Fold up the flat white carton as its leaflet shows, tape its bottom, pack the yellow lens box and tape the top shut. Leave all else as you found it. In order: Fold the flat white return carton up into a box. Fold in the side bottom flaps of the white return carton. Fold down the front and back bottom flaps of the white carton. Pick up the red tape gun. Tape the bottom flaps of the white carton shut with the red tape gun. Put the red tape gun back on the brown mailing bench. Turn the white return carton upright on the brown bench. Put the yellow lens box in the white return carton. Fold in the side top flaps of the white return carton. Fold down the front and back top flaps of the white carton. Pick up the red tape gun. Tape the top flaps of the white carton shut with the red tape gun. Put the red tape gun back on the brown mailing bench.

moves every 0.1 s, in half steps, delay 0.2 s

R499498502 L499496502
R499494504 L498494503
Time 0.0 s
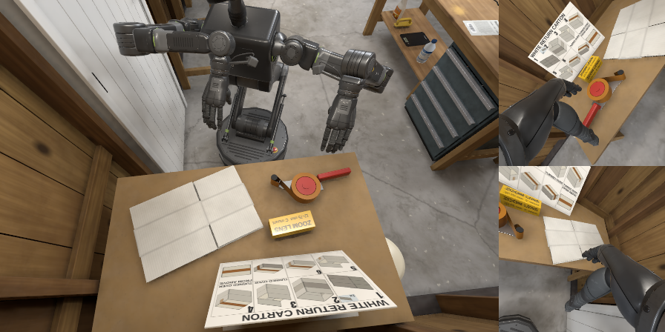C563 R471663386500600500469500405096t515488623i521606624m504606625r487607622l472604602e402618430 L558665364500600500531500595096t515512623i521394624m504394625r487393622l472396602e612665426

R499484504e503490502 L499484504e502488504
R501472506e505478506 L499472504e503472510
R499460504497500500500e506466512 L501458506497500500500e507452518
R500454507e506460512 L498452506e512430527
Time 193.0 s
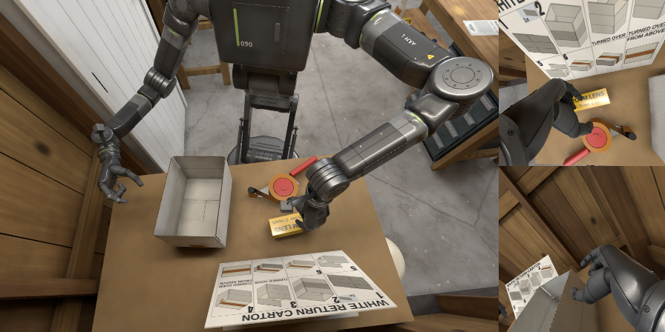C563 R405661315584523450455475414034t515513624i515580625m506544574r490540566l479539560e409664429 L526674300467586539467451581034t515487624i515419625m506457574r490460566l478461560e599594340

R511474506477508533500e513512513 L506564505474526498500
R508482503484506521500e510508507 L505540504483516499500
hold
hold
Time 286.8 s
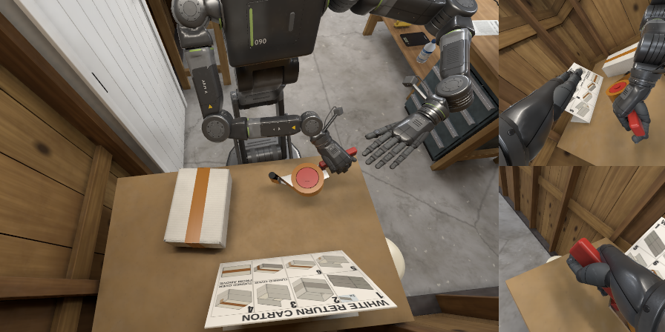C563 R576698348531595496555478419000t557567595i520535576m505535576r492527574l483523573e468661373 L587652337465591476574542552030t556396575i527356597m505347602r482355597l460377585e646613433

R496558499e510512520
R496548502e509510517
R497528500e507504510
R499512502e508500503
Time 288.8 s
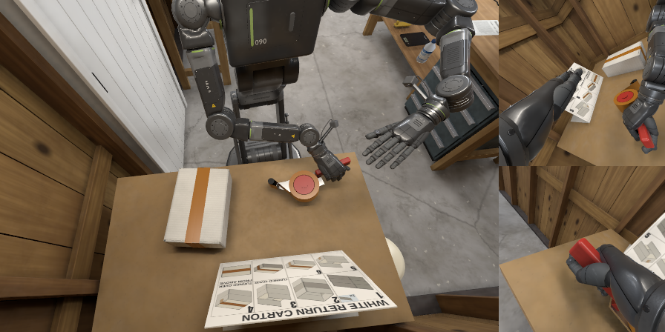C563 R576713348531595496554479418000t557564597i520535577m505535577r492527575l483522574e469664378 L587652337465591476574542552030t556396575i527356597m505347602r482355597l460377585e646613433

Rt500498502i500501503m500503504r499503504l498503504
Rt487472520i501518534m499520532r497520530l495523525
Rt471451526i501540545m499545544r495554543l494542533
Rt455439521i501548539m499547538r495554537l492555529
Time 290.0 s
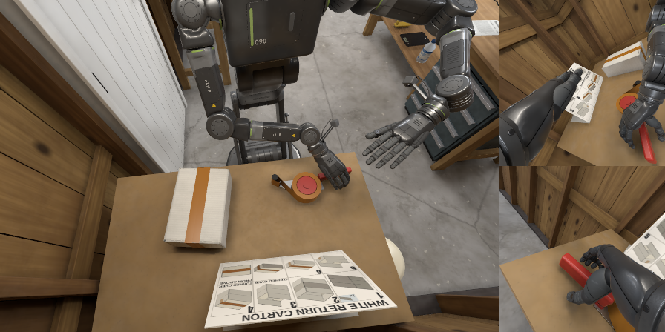C563 R576713348530595496554479418072t516503624i521590625m504590625r487590621l473591609e469664377 L587652337465591475574542552030t556396575i527356597m505347602r482355597l460377585e646613433

hold
Rl499504499
hold
hold
R496468499
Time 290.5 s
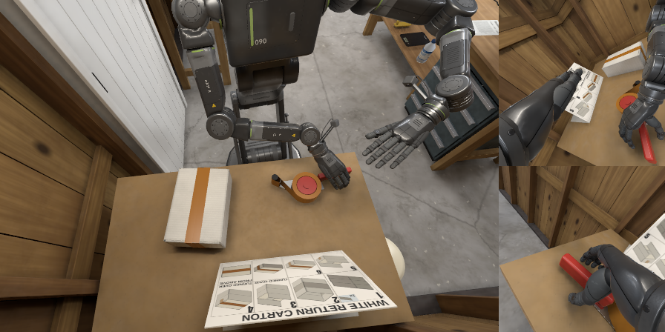C563 R576713348530595496554480418073t514503624i521590625m504591625r487591622l473591609e469664377 L587652337466591475574542552030t556396575i527356597m505347602r482355597l460377585e646613433

R496434499
R498408499t501500500e498480470
R496412505t503501500e500478470
R489414517
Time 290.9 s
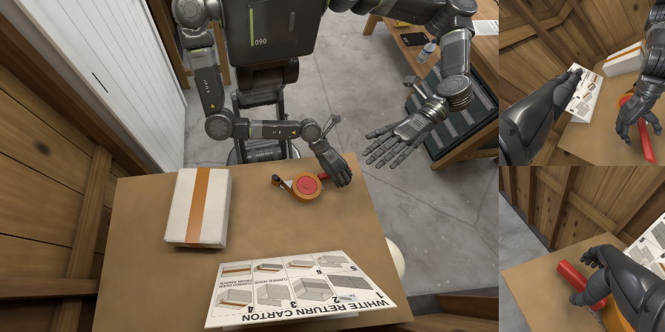C563 R576703348530595496554479418074t512502624i521590625m504591625r487591622l472592608e468662375 L587652337465591475574542552030t556396575i527356597m505347602r482355597l460377585e646613433

R482422534
R476428542
R476434542
R482456527
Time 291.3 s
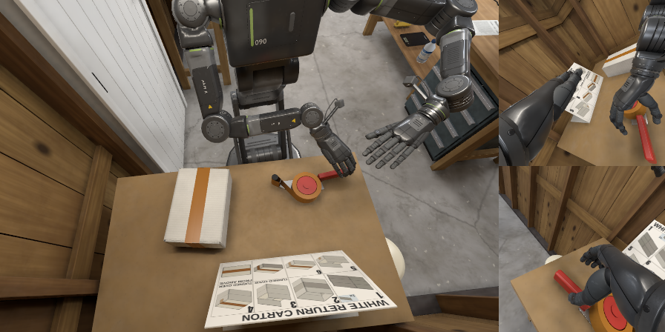C563 R573687353530595495554479418073t515503624i521590625m504591625r487591622l472592608e467660372 L587652337465591476574542552030t556396575i527356597m505347602r482355597l460377585e646613433

hold
hold
hold
hold
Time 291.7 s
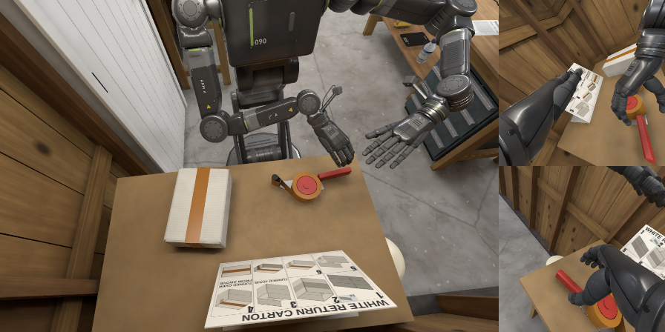C563 R571682356530595495554479418073t515503624i521590625m504591625r487591622l472592608e466660371 L587652337465591475574542552030t556396575i527356597m505347602r482355597l460377585e646613433

R499498502
hold
hold
hold
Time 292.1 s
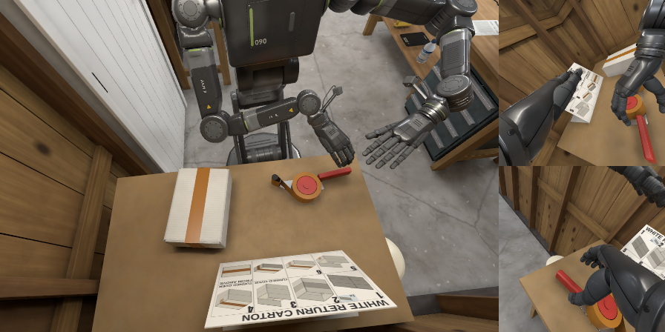C563 R572682356530595496554479418073t515503624i521590625m504591625r487591622l472592608e466660371 L587652337466591475574542552030t556396575i527356597m505347602r482355597l460377585e646613433

hold
hold
hold
hold
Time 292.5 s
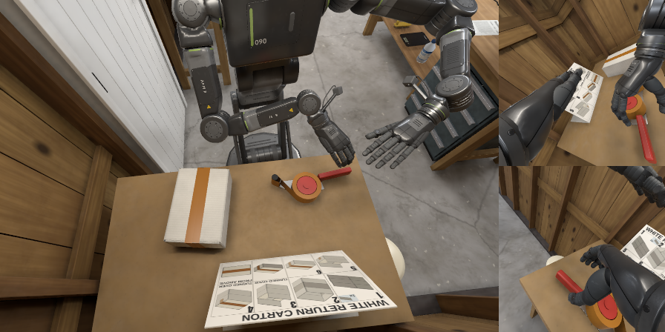C563 R572682356530595496554479418073t515503624i521590625m504591625r487591622l472592608e466660371 L587652337466591475574542552030t556396575i527356597m505347602r482355597l460377585e646613433

done
